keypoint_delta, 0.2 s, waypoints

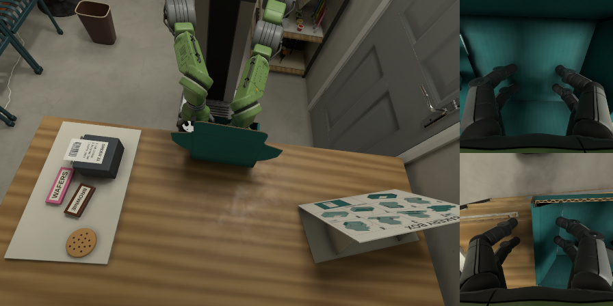R -24 772 468, 0 100 0, 99 0 -12, 61, tips 19 -38 147, 18 39 147, -18 39 146, -18 -38 147. L 119 799 416, -1 100 -1, 99 1 -11, 61, tips 18 38 147, 18 -39 146, -18 -38 146, -18 38 146. Base. Camera 1637, 12 89 44, 99 -13 0

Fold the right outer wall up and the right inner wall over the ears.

R499504500503499499494500500t500500500i500498501m500498500r500500500 L500510501505500500496500501t500500500i500498501m500500500r500498501 B500500500
